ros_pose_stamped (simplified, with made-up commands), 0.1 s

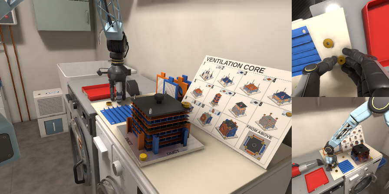R 711 191 36, 0 0 -100, 61 79 0, 21, tips 0 -21 175, 30 14 176, 0 24 178, -30 15 176. Base. Camera 92 -519 402, 71 60 -36, 65 -76 3
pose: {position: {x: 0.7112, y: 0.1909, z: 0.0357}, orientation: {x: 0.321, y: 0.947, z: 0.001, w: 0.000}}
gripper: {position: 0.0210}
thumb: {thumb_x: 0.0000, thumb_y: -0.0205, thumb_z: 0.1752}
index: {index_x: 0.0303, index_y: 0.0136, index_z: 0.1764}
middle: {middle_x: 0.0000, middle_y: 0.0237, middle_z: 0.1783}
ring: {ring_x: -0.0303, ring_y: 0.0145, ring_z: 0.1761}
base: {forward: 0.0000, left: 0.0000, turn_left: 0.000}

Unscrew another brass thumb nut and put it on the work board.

pose: {position: {x: 0.7113, y: 0.1910, z: 0.0357}, orientation: {x: 0.321, y: 0.947, z: 0.001, w: 0.000}}
gripper: {position: 0.0218}
thumb: {thumb_x: 0.0000, thumb_y: -0.0214, thumb_z: 0.1751}
index: {index_x: 0.0303, index_y: 0.0146, index_z: 0.1763}
middle: {middle_x: 0.0000, middle_y: 0.0247, middle_z: 0.1783}
ring: {ring_x: -0.0303, ring_y: 0.0155, ring_z: 0.1761}
base: {forward: 0.0001, left: -0.0001, turn_left: 0.000}
